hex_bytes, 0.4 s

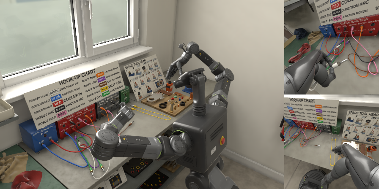R 225 643 1466, -15 79 -60, -70 34 62, 96, tips 15 -12 123, 21 106 124, 4 106 125, -13 107 122, -28 104 102. L -177 860 1103, -1 97 23, 100 0 5, 0, tips 17 -37 106, 19 -53 108, 6 -45 62, -10 -43 56, -22 -41 51. Base. Camera 974, 1 47 88, 100 -2 0

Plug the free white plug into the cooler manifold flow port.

7FD7E87FF7FA7FF7FD0008008008008008008008008008008008008008008008007F880D7F3803803801FFF8008008008008008008008008008008008008008008009D5986800
